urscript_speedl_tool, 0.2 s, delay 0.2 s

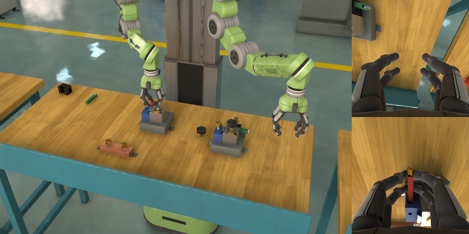R -119 930 1440, 0 100 0, 96 0 -29, 6, tips 19 -10 146, 18 12 146, -18 11 146, -18 -11 145. L 386 818 1081, 0 100 0, 99 0 -15, 48, tips 19 32 147, 18 -32 147, -18 -32 147, -18 32 147. Base. Camera 991, -1 57 82, 100 2 0

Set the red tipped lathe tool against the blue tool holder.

speedl(in_tool([0.001, 0.006, -0.016, 0.00, 0.00, 0.00]), a=5) # right
rq_move(255) # right
set_thumb([0.000, 0.000, 0.000]) # right
set_index([0.000, 0.000, 0.000]) # right
set_middle([0.000, 0.000, 0.000]) # right
set_ring([0.000, 0.000, 0.000]) # right
speedl(in_tool([0.002, 0.000, -0.001, 0.00, 0.00, 0.00]), a=5) # left
rq_move(159) # left
set_thumb([0.000, 0.000, 0.000]) # left
set_index([0.000, 0.000, 0.000]) # left
set_middle([0.000, 0.000, 0.000]) # left
set_ring([0.000, 0.000, 0.000]) # left
set_base([0.000, 0.000, 0.00])
